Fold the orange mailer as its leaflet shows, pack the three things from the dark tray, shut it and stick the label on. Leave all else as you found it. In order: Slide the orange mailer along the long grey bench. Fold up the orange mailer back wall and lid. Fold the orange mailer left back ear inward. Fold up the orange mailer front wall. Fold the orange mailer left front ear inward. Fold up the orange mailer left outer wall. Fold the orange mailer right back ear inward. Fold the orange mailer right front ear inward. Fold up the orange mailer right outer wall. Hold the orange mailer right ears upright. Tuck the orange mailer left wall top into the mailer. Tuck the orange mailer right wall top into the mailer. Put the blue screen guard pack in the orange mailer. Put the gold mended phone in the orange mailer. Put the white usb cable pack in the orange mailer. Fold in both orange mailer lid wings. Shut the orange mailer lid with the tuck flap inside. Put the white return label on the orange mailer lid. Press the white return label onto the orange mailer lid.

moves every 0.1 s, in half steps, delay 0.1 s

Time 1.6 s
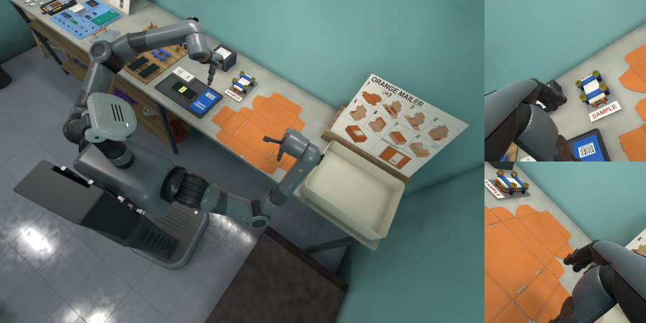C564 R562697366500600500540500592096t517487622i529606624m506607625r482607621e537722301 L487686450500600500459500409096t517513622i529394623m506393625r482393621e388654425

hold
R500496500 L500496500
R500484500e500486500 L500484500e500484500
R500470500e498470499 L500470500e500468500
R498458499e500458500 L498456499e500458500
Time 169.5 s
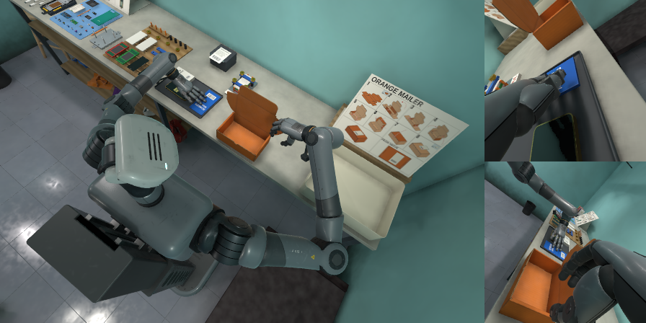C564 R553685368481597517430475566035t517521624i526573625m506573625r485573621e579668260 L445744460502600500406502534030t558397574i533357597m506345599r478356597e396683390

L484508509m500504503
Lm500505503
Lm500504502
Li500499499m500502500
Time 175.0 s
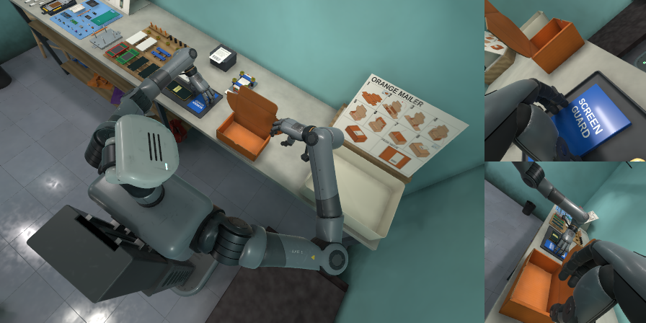C564 R553685368481597517430475566035t517521624i526573625m506573625r485573621e579668260 L465737457504600498418504558084t517502624i528403625m506402625r483403621e414679395

L500498500t500480500i499512501m500507500r500501500
L502496496t500486500i499510501m500505500r500505500
L506498494t500510499i500496499m500500501r500500501
L507502495t501513499m500499500r500499500
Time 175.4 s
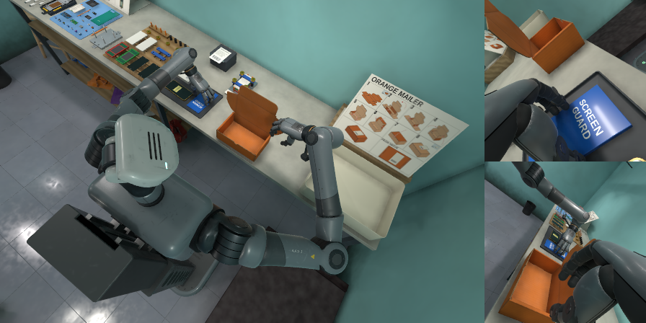C564 R553685368481597517430475566035t517521624i526573625m506573625r485573621e579668260 L465736457502600498418503557067t516491624i528410626m506406625r483407621e412679395

L504512497t501515498i501494499
L500516500t500506499i500498500
L500516500t500499500
L500512500i500501500m500501500
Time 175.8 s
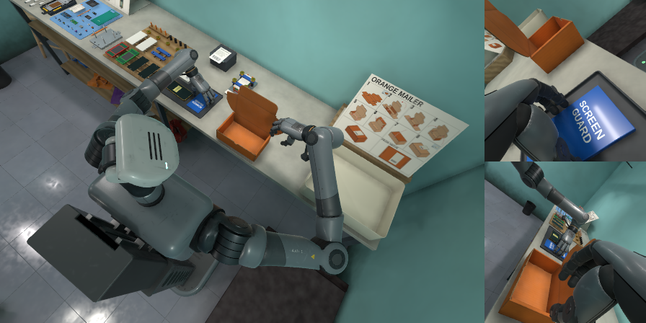C564 R553685368481597517430475566035t517521624i526573625m506573625r485573621e579668260 L466738456502600498418503557085t517505623i528404625m506404625r483405621e413679395

L498512499t500496501
Lt500491501i500503500m500502500
Lt500486502i500506501m500504500
Lt500485502
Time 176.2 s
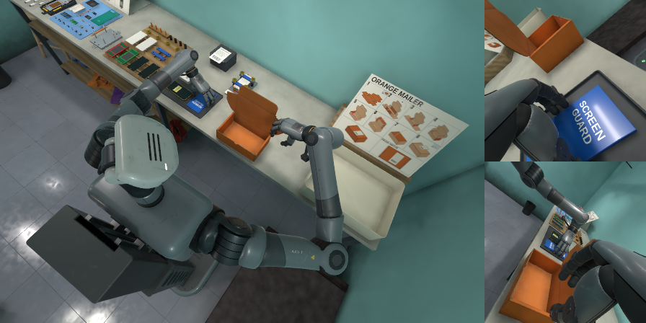C564 R553685368481597517430475566035t517521624i526573625m506573625r485573621e579668260 L466738456502600499418502557084t517505623i528406625m506404624r483405621e413680395

Lt500488501i500503500r501506500
L500510500t500491501i500502500m500501500
L500508500t500488501i500504500m500502500
Lt500486502i500506501m500503501
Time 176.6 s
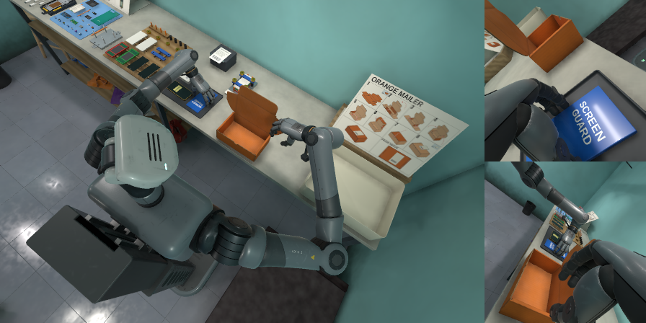C564 R553685368481597517430475566035t517521624i526573625m506573625r485573621e579668260 L466738456501600499418502557081t517503623i528407625m506406624r483408621e413679395

Lt500485501m500504500
Li500506500
Lt501485501
Li500506500
Lr500502500
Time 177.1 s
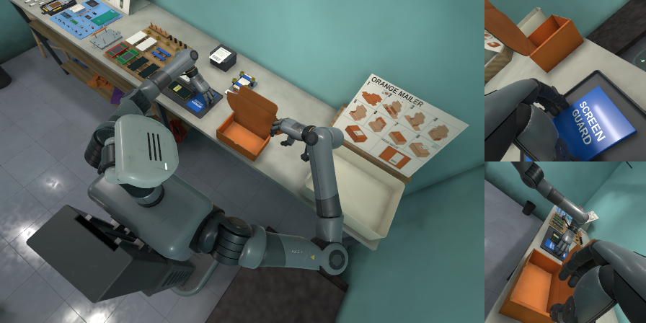C564 R553685368481597517430475566035t517521624i526573625m506573625r485573621e579668260 L466738457501600499418502557079t517503623i528408625m506407624r483409621e413679395

L501506498
L501502498
L501498498
L501494498
L500488500
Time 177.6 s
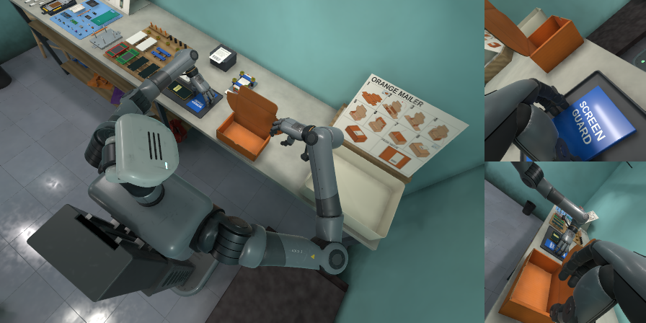C564 R553685368481597517430475566035t517521624i526573625m506573625r485573621e579668260 L466738456502600499418502557079t517502623i528407625m506407624r484410621e413680395

L500482500i499508501m500504500r500502500
L500476500
L500474500t500491499i500505500m500505500r500502500
L500474500t500493499i500504499m500505500r500502500
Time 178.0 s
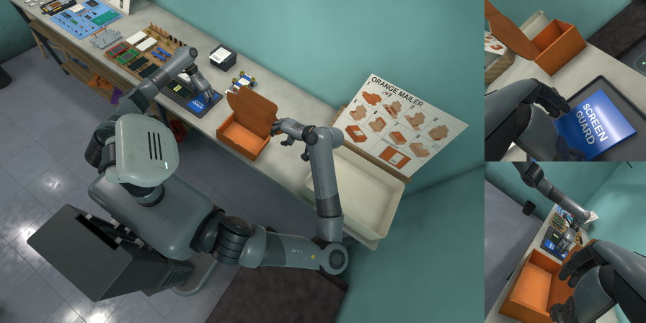C564 R553685368481597517430475566035t517521624i526573625m506573625r485573621e579668260 L466734456502600498418503557060t518489624i527415625m506410624r484412621e412679395

L500480500t499504499i500500499m500503500r500504500
Lt499503500i500499500r500505500
Lt499503500i500501500m500504500
Li500502500
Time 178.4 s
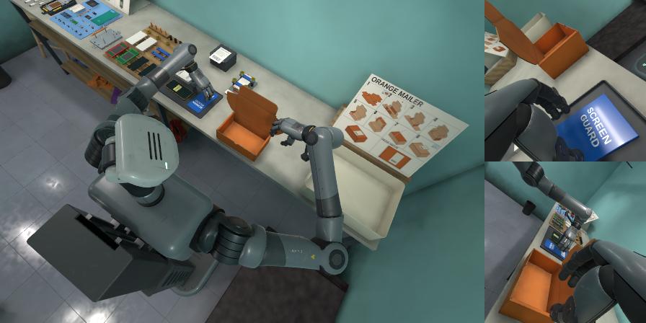C564 R553685368481597517430475566035t517521624i526573625m506573625r485573621e579668260 L466730456502600498418503557057t517488624i527416625m506414624r484416621e411678396

Lt500506500i500496500m500497500r500495500
Lt500512500i501489500m500490500r499489500
L500502500t500516500i501485500m500485500r499485500
Lt500513500i501488500m500488500
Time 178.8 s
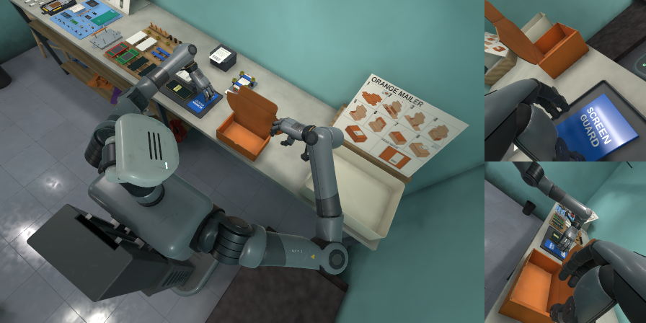C564 R553685368481597517430475566035t517521624i526573625m506573625r485573621e579668260 L466730456502600498418503557070t517496624i528410625m506410624r483409621e411678396

L500502500r499493500
L501504498500502500500r500497500
hold
L500504500
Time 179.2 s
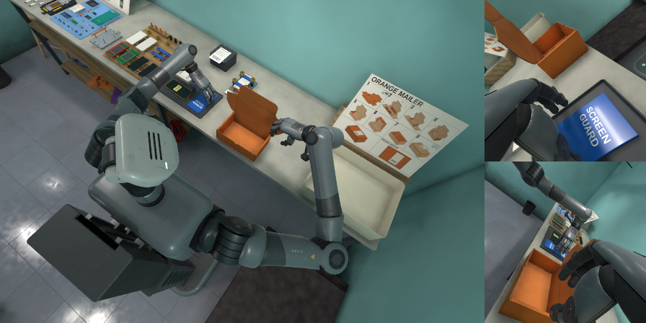C564 R553685368481597517430475566035t517521624i526573625m506573625r485573621e579668260 L466731456502600498419503558090t517507624i528400625m506401624r483400621e411678396

L500504500
hold
L501504498500502500500
hold
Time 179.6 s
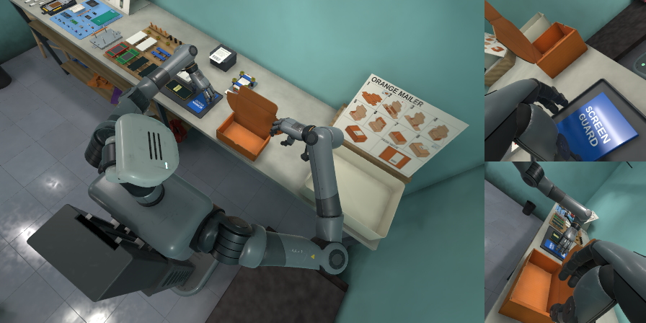C564 R553685368481597517430475566035t517521624i526573625m506573625r485573621e579668260 L466732456502600498419503559090t517507624i528400625m506401624r483400621e412678395

L500504500
L500504500
L500506500
L500510500
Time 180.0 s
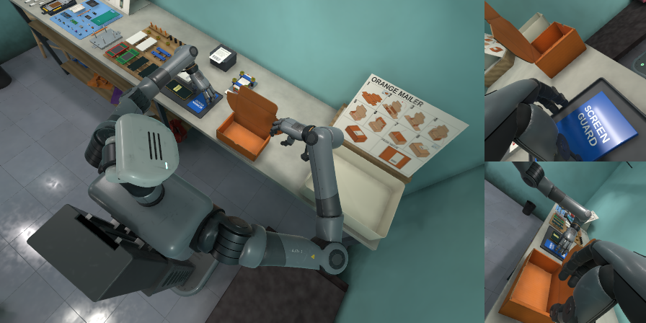C564 R553685368481597517430475566035t517521624i526573625m506573625r485573621e579668260 L467733456502600498419503559090t517507624i528400625m506401624r483400621e412678395

L500514500
L500516500
L501516498
L501516498
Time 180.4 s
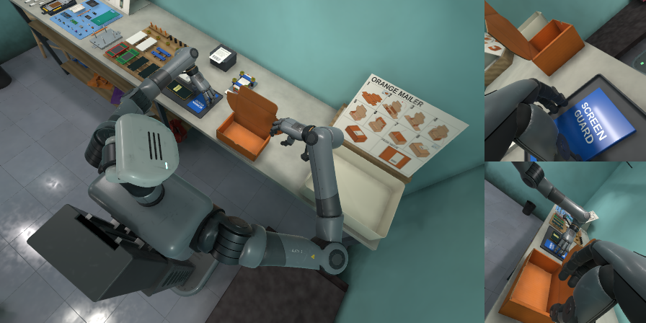C564 R553685368481597517430475566035t517521624i526573625m506573625r485573621e579668260 L467736456502600498419503559090t517507624i528400625m506401624r483400621e413679395

L498516499
L498514499
L500512500
Lt500499500
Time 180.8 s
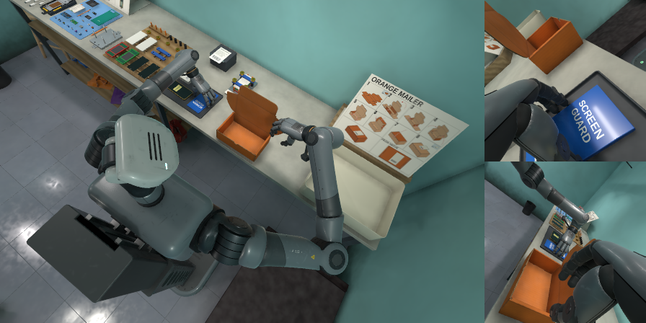C564 R553685368481597517430475566035t517521624i526573625m506573625r485573621e579668260 L467738456502600499419503559090t517507624i528400625m506401624r483400621e414680395

hold
Lt500498500m500499501
hold
Lt500497500
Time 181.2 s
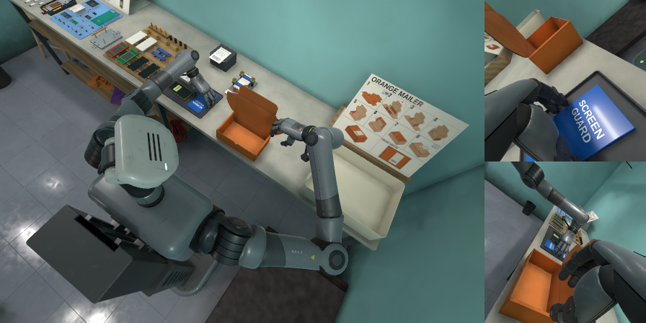C564 R553685368481597517430475566035t517521624i526573625m506573625r485573621e579668260 L467738456502600499419502559091t517508623i528400625m506401624r483400621e414679395

L497510501
L497508501t500493500i500504500m500504500r500504500
Lt500488501i499509500m500510500r501510500
Lt500484501i499511500m500512500r501512500
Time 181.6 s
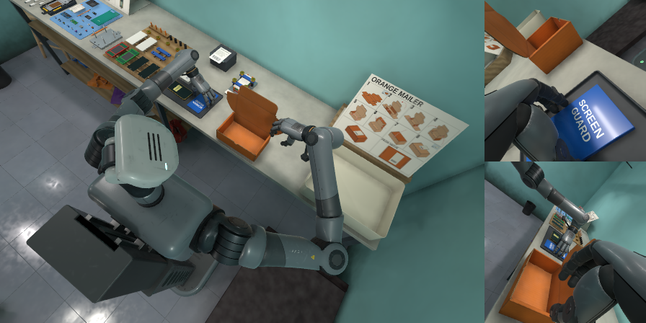C564 R553685368481597517430475566035t517521624i526573625m506573625r485573621e579668260 L466738456502600499419502559085t517505623i528405625m506403624r483405621e414679395

L501508498498502499500t500484501i499511500m500512500r501512500
Lt500495501i500499500m500500501r500501500
L501510498498500499500t500491501i500502500m500501500r500500501
Lt500486502i500504501m500501500
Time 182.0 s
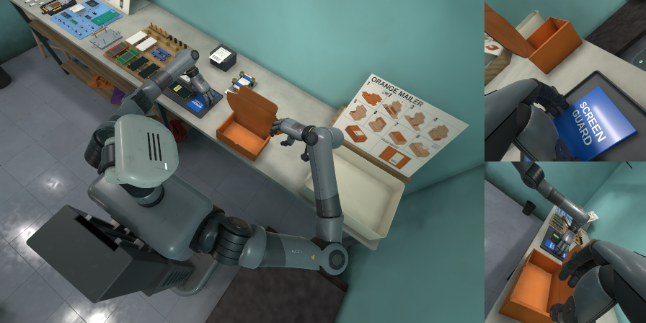C564 R553685368481597517430475566035t517521624i526573625m506573625r485573621e579668260 L467738456502600499420502560080t517504623i528408625m506407625r484411621e414679395

Lt500484502i500506501m500502500
Lt500483502i500506501m500503500
Lm500504500
Lt501484501
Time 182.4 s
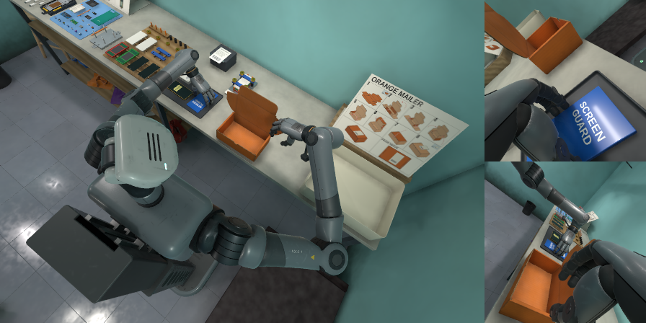C564 R553685368481597517430475566035t517521624i526573625m506573625r485573621e579668260 L467738456502600499419502559079t516503624i528408625m506407625r484410621e414679395

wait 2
L500506500
L501502498
L501500498
L498494499
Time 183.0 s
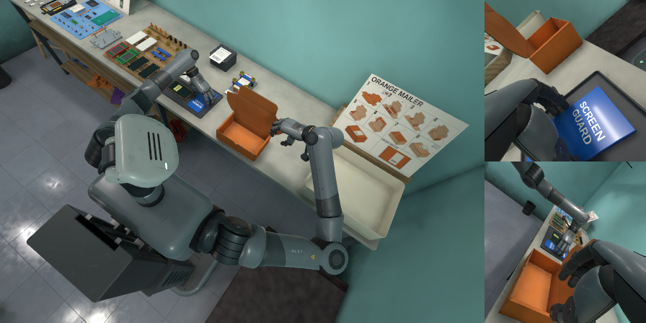C564 R553685368481597517430475566035t517521624i526573625m506573625r485573621e579668260 L467738456502600499420503559078t517502624i528408625m506407625r484410622e414679395

L498486499i500507500r500500499
L498480499t500491501i500506500m500503500
L500476500t500493500m500505500r500501500
L500474500t500491500r500502500
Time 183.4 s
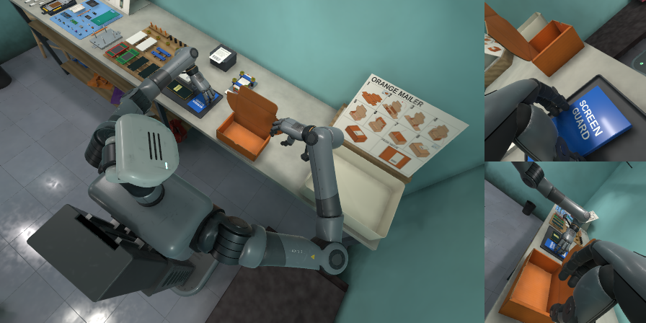C564 R553685368481597517430475566035t517521624i526573625m506573625r485573621e579668260 L467734456502600498420503559072t517496624i527410625m506407625r484411621e413679395

L500474500
L500476500t500490500i500505500m500506499
L501486498r500502500
hold
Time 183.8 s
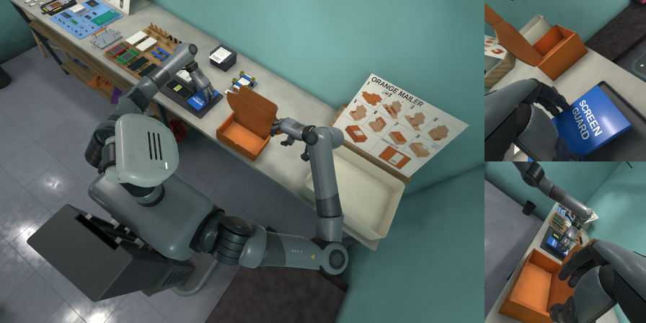C564 R553685368481597517430475566035t517521624i526573625m506573625r485573621e579668260 L467729456502600498420503559071t516496624i527410625m506407625r484413621e411678396

L500500500
hold
L500496500t501489500r500502500
L500474500
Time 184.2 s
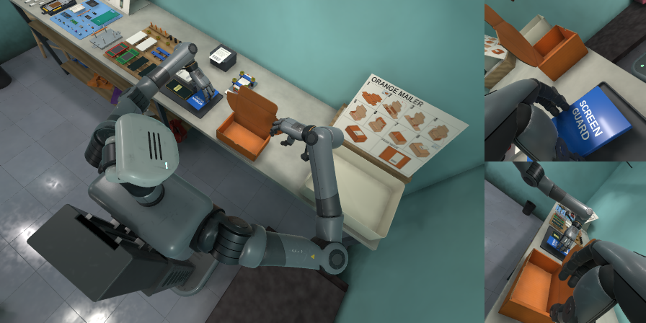C564 R553685368481597517430475566035t517521624i526573625m506573625r485573621e579668260 L467729456502600498420503559071t516496624i527411625m506407624r484414621e411678396

L500448500
L501428498
L498420499
L500416500t501490500r500499500
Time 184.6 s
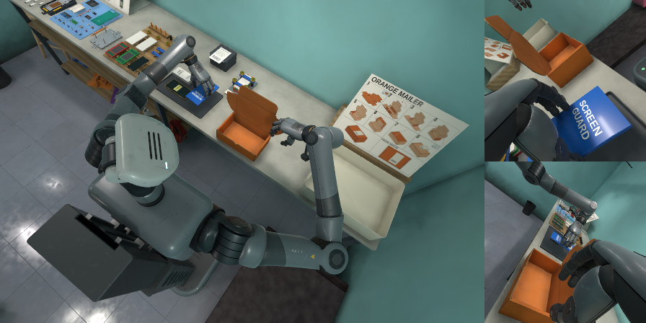C564 R553685368481597517430475566035t517521624i526573625m506573625r485573621e579668260 L467715456502600499420503559071t517496624i527410625m506407624r484416621e409674397

L501426498498498499500
L502452488498484499500e465492497
L503484477500470500500
L502500471501464498500
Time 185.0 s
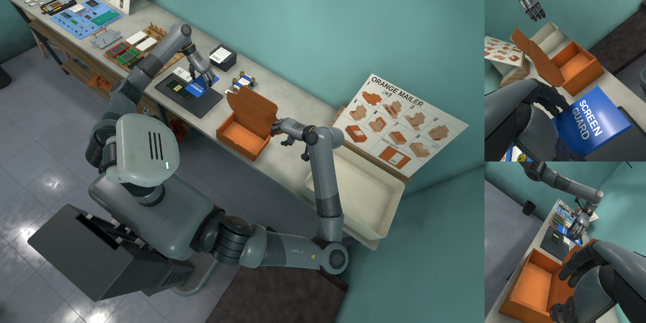C564 R553685368481597517430475566035t517521624i526573625m506573625r485573621e579668260 L467705454502600499415503553071t517496624i527410625m506407624r484415621e406671397

L502500471499464497500
L505500471499462497500
L506500472499462497500
L506500472499464497500
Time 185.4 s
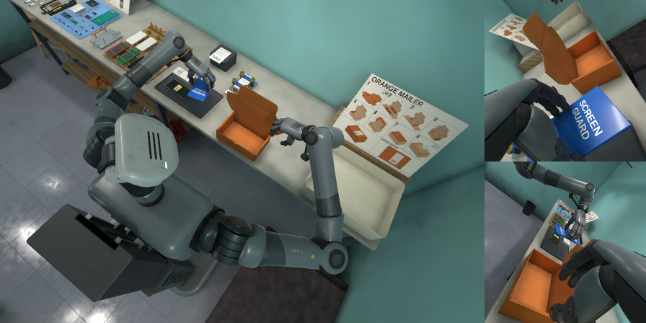C564 R553685368481597517430475566035t517521624i526573625m506573625r485573621e579668260 L468705448504600500404503527071t517496624i527410625m506407624r484415621e392677392

L504500472499464497500
L504500472499464497500
L505500471499464497500
L505500471500464500500
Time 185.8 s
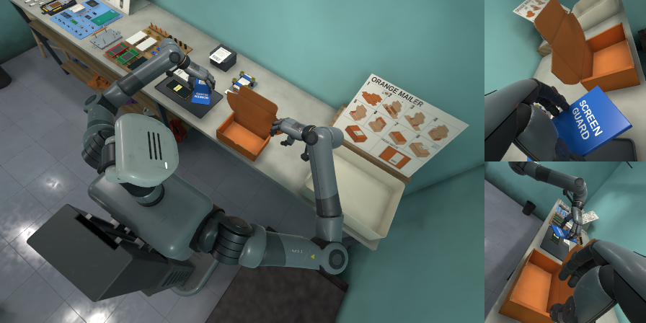C564 R553685368481597517430475566035t517521624i526573625m506573625r485573621e579668260 L469705441505600501400505497071t517496624i527410625m506407624r484415621e380680385

L505500471500462500500
L505498471499462497500
L506500469499464497500
L507500470499464497500
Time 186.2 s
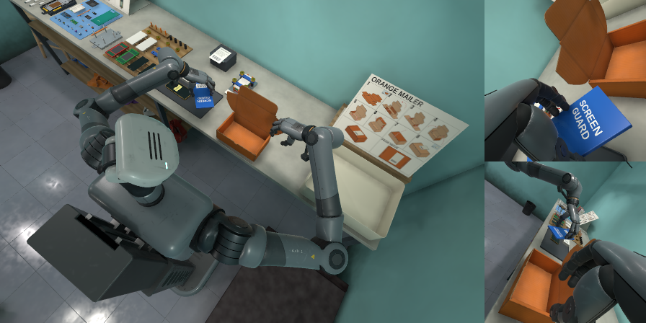C564 R553685368481597517430475566035t517521624i526573625m506573625r485573621e579668260 L470705436505600503404506472071t517496624i527410625m506407624r484415621e375681381

L506500472500464500500
L507500470500464500500
L510500469498462499500
L510502469499462497500
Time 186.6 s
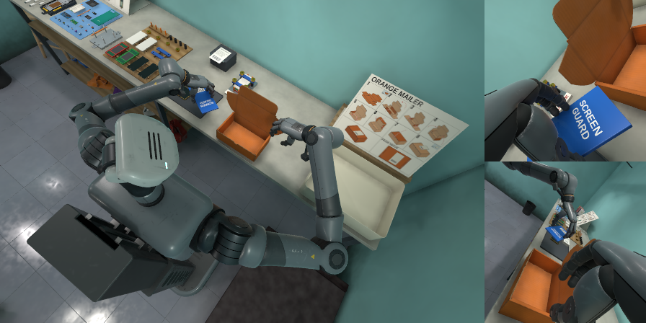C564 R553685368481597517430475566035t517521624i526573625m506573625r485573621e579668260 L472705429505600504415506447071t517496624i527410625m506407624r484415621e372682377

L513502468501464498500
L518502467500464500500
L528502465498464499500
L551504461498470499500
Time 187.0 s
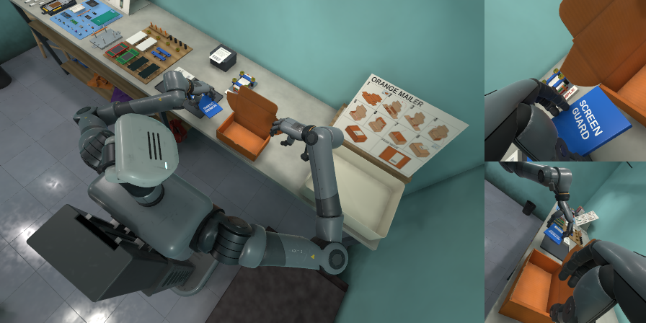C564 R553685368481597517430475566035t517521624i526573625m506573625r485573621e579668260 L476705422505600506436508424071t517496624i527410625m506407624r484415621e375688377

L574510456500478500500
L593512450502488501500
L603514445
L606516439
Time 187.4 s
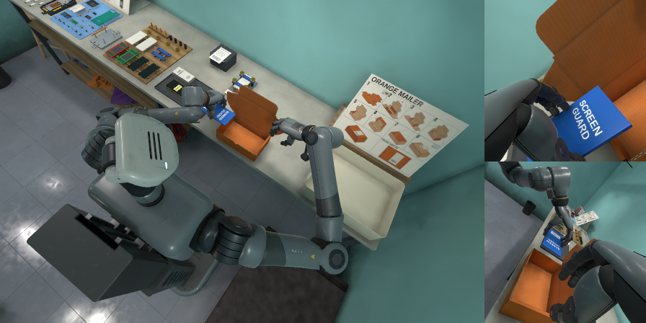C564 R553685368481597517430475566035t517521624i526573625m506573625r485573621e579668260 L492707413504600507445508417071t517496624i527410625m506407624r484415621e389692382

L601516436
L593516439e594510508
L579514447
L547508469
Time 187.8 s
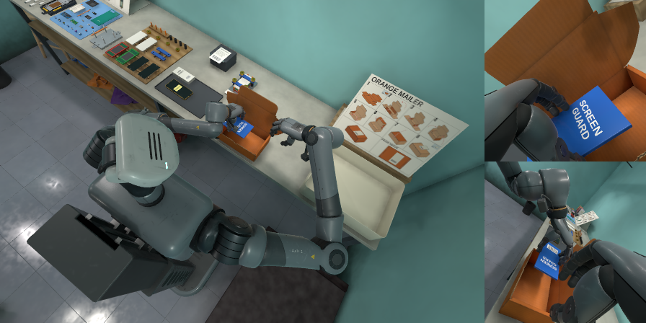C564 R553685368481597517430475566035t517521624i526573625m506573625r485573621e579668260 L515711399504600507445508417071t517496624i527410625m506407624r484415621e415697385

hold
L500498500
hold
L502502501
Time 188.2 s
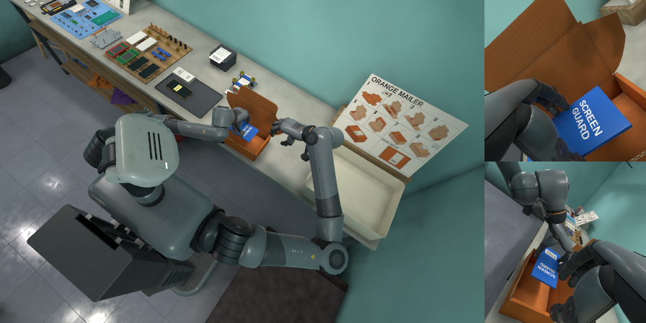C564 R553685368481597517430475566035t517521624i526573625m506573625r485573621e579668260 L517711398504600507445508417071t517496624i527410625m506407624r484415621e417697385

L513514500
L528530499
L530544500
L522554501
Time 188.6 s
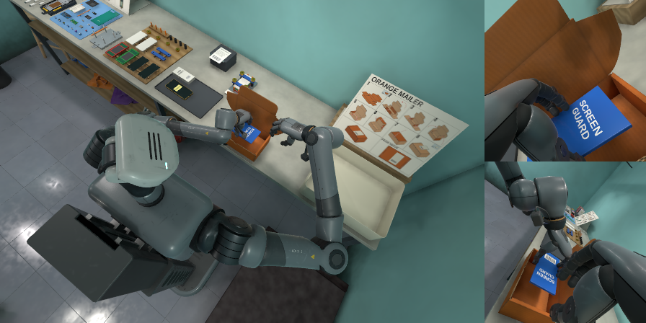C564 R553685368481597517430475566035t517521624i526573625m506573625r485573621e579668260 L521716398504600506445508417071t517496624i527410625m506407624r484415621e419698384

L512560500
L503562499e490512490
L498558499
L499550502
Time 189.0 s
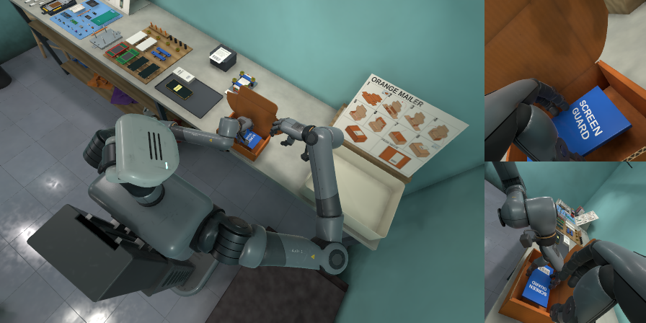C564 R553685368481597517430475566035t517521624i526573625m506573625r485573621e579668260 L523730398504600507445508417071t517496624i527410625m506407624r484415621e418701381

L500540500
L501528498
L498522499
L500516500
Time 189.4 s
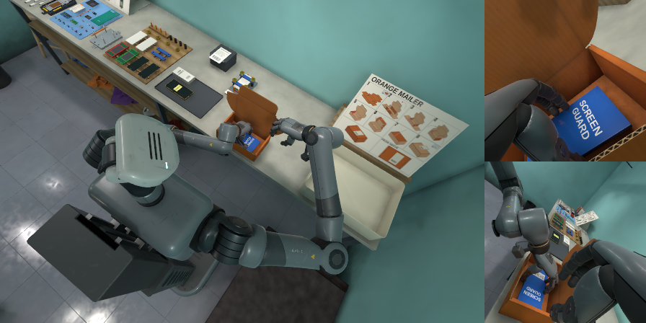C564 R553685368481597517430475566035t517521624i526573625m506573625r485573621e579668260 L523737398504600506445508417071t517496624i527410625m506407624r484415621e417703379

L500510500
Lt500488500i500506500m500508500r500502500
hold
hold
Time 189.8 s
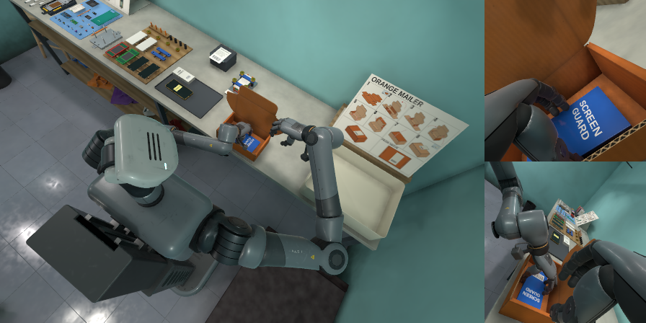C564 R553685368481597517430475566035t517521624i526573625m506573625r485573621e579668260 L523737398504600506444507417071t516496623i527411625m506407625r484416621e418703379

Lt501494500i500503500m500504500r500499500
Lt501500500i500499500m500499500
Lt500501500i500499500r500498500
Lt500502500i500498500m500498500r500497500
Lt500503500i500498500m500498500r500497500
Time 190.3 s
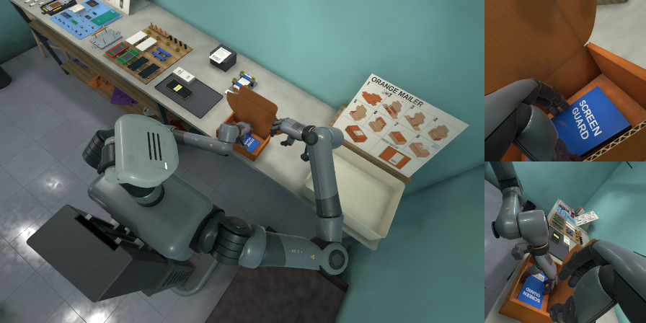C564 R553685368481597517430475566035t517521624i526573625m506573625r485573621e579668260 L523737398504600506444507417073t516496623i528409625m506405625r484415621e418703379

Lt500504500i500497500m500497500r500496500
L497508501t501509500i501494500m500495500r499490500
Lt501511500m500498500r499490500
Lt501512499
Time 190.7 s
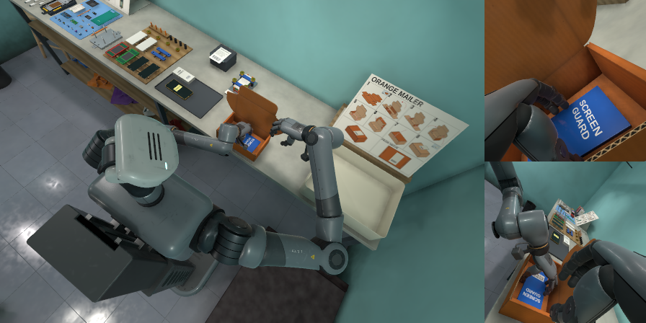C564 R553685368481597517430475566035t517521624i526573625m506573625r485573621e579668260 L523737398504600506445507417080t516499624i528404625m506401625r483407621e418703379

Lt501509499m500501500
Lt501506499
hold
Lt501502499
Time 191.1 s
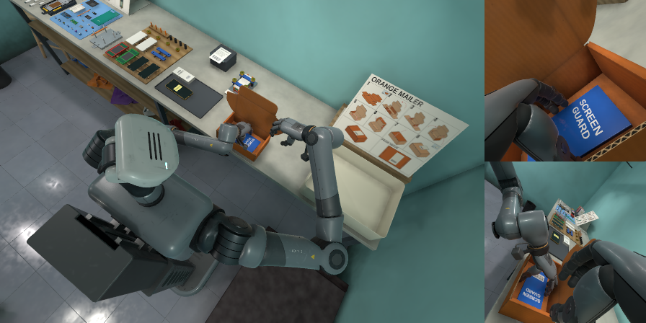C564 R553685368481597517430475566035t517521624i526573625m506573625r485573621e579668260 L523738398504600506445507417089t517508623i528403625m506402625r483402621e417703379

hold
Lt500500499
L498502499t500499500
L498498499
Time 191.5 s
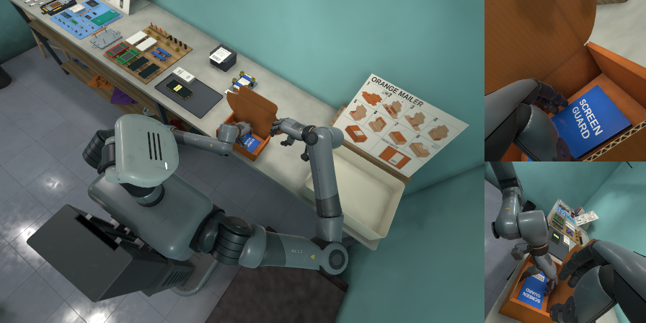C564 R553685368481597517430475566035t517521624i526573625m506573625r485573621e579668260 L523738398504600506444507417090t517508623i528402625m506402625r483402621e417703379

L500490500t500498501
L499482502t500497501
L499462502499500502500t500493501i500505500m500505500r500504500
L497434501494500503500e515478519
